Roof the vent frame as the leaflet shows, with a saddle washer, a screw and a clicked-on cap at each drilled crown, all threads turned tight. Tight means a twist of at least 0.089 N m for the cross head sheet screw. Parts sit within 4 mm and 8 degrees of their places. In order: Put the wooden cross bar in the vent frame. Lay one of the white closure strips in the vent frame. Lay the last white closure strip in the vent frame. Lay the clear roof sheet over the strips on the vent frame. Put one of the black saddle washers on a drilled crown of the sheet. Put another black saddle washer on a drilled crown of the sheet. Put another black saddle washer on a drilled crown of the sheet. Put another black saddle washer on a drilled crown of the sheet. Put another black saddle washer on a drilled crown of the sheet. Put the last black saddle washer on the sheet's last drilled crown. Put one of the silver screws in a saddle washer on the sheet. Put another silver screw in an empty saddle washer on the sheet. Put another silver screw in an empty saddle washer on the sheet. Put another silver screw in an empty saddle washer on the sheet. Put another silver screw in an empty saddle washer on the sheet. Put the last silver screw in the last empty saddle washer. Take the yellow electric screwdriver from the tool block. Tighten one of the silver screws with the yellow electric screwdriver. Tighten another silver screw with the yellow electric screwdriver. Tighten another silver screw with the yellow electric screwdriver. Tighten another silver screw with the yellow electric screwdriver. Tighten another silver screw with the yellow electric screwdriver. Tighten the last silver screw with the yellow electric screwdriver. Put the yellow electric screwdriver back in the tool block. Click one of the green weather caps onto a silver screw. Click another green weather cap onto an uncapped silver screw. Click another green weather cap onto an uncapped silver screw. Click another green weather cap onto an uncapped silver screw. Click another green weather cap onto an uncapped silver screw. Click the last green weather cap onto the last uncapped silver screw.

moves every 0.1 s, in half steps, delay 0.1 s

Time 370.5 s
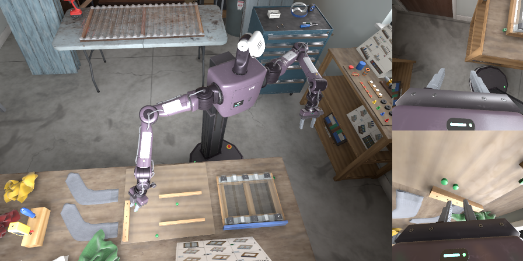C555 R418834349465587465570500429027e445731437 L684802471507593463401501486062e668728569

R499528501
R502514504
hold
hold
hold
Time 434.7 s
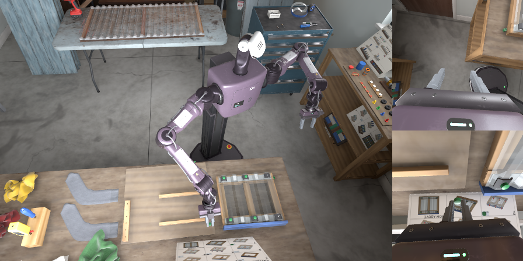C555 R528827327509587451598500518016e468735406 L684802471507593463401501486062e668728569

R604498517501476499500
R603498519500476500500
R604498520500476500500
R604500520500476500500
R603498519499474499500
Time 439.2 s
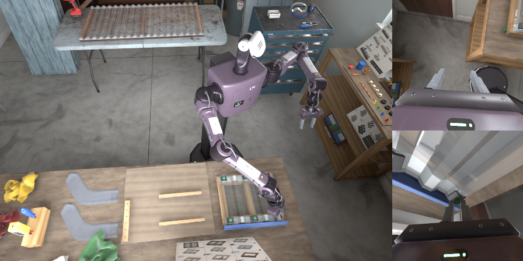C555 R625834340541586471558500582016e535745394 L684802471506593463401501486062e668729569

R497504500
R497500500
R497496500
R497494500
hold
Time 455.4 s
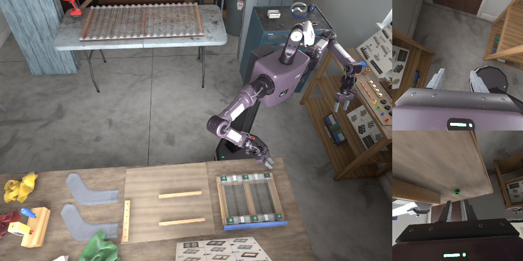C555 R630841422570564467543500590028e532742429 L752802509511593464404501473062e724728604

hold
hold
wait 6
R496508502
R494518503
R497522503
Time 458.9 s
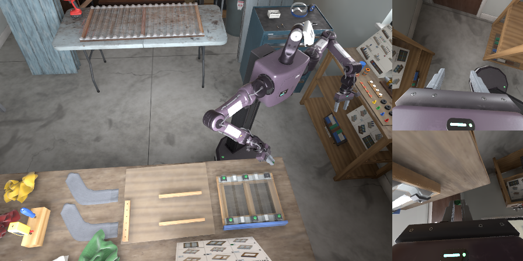C555 R629831423569565467547495588015e527735434 L752802509511593464404501473062e724728604

R499500501528522490500
R499502501528524490500
R499500501526524489500
R499500501526522489500
R499500501527522492500
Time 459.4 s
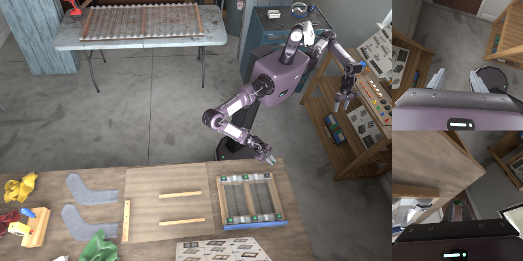C555 R630831423569566469561471574015e526735434 L752802509511593464404501473062e724728604

R499498501527522492500
R499498501528522490500
R499500501528524490500
R499500501528524490500
R497500503526522489500
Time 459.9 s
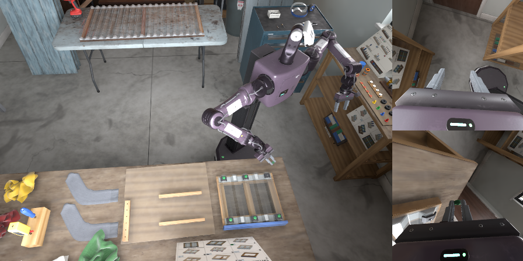C555 R630832423568568472571449548015e526734435 L752802509511593464404501473062e724728604

R499500501525522491500
R499498501528524490500
R499498501528524490500
R499500501528522490500
R499500501525522491500
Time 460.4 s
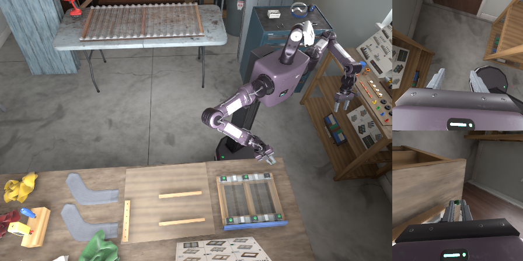C555 R630832423568569475573433516015e525733435 L752802509511593464404501473062e724728604

R499498501525524491500
R499498501525526491500
R497500500524526492500
R497500500524528492500
R500498500524528492500
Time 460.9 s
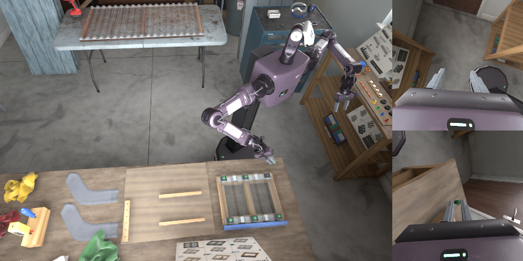C555 R629832423568569475567428482015e525733435 L752802509511593464404501473062e724728604

R500498500522528494500
R497500500522526494500
R497500500524526492500
R497500500524528492500
R497500500524528492500
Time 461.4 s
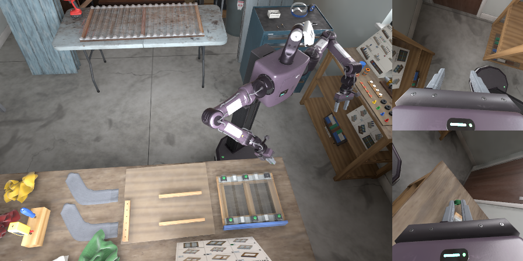C555 R629832422566570473552431450015e526733435 L752802509511593464404501473062e724728604

R499500501521528492500
R499500501522528494500
R499498501524528492500
R499498499524526492500
R497500500524526492500
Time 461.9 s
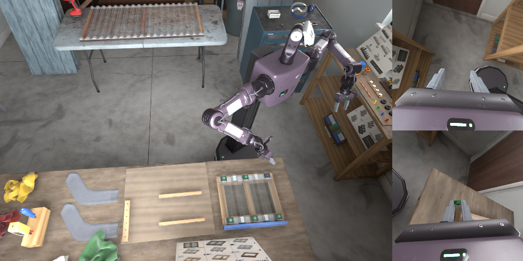C555 R629832422564571471531442424015e526734435 L752802509511593464404501473062e724728604

R497500500524528492500
R499500501522528494500
R499500501522528494500
R497500500522528491500
R497500500522526491500
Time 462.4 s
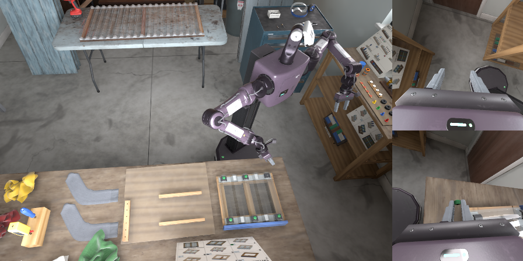C555 R629832422561573471505460409015e526734435 L752802509511593464404501473062e724728604

R497500500524526492500
R499500501524528492500
R499500501522528494500
R499500501522528494500
R499498501524526492500
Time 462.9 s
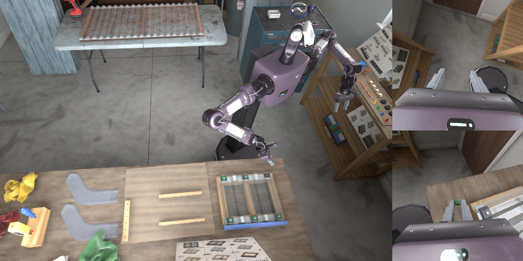C555 R629832422559575471477481404015e526734434 L752802509511593464404501473062e724728604

R499498501524526492500
R497504500521526492500
R497520500513516495500
R499536501504506498500
R499538501e522518477
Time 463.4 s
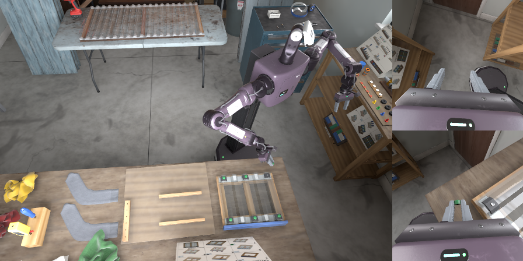C555 R629835422558577472458499409015e527735434 L752802509511593464404501473062e724728604

R499530501500500500500
R499516499
R497506503
hold
hold
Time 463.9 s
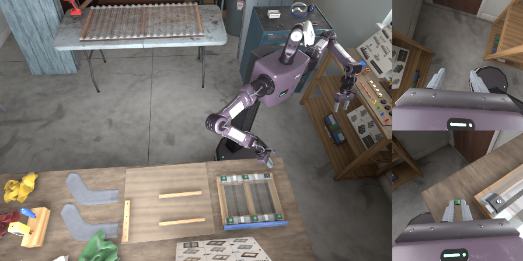C555 R629841422558577473458500409015e531738430 L752802509511593464404501473062e724728604

R499506501
R499512501
R499516501
R497516500
R497518500
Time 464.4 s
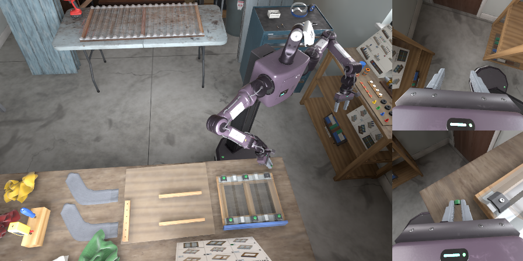C555 R629844422558577473458500409015e532739429 L752802509511593464404501473062e724728604

R499518501
R499516501
R499514501500500500514
R499508501
hold
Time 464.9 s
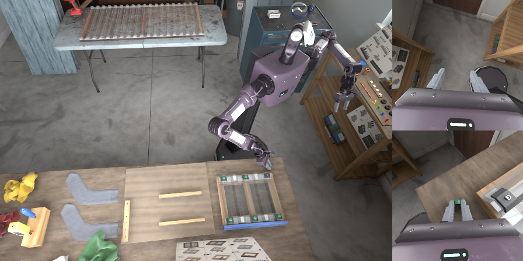C555 R629848422558577473458500409015e534742427 L752802509511593464404501473062e724728604

hold
hold
hold
hold
hold
R499486501
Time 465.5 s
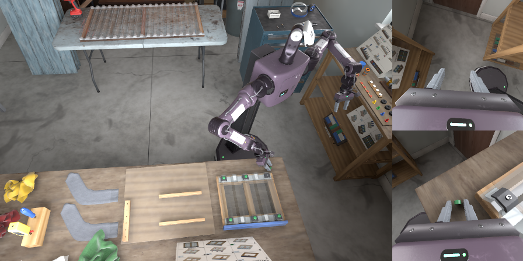C555 R629848422558577473458500409029e534742427 L752802509511593464404501473062e724728604

R499470501
R497452500
R500440500500500500470
R504446498503500503500
R508460497505500507500
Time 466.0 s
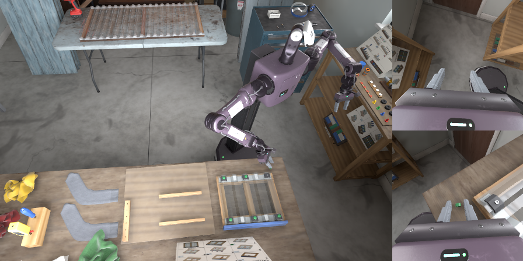C555 R629837422557577473457500409029e529737431 L752802509511593464404501473062e724728604

R508478497509500517500
R507494498514500529500
R504500498515500533500
R504500496515500533500
R506502497517500535500
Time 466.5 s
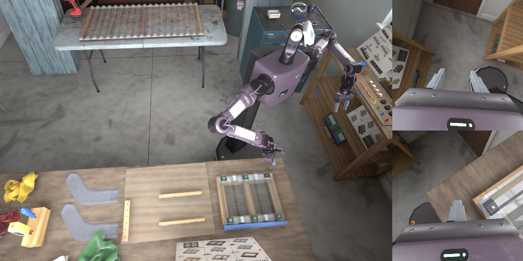C555 R631834421539590482458500409000e534736427 L752802509511593464404501473062e724728604

R506502497517500535500e591508437
R506504497515500536500
R504506498514500535500
R506510500515500531500
R504512498512500525500
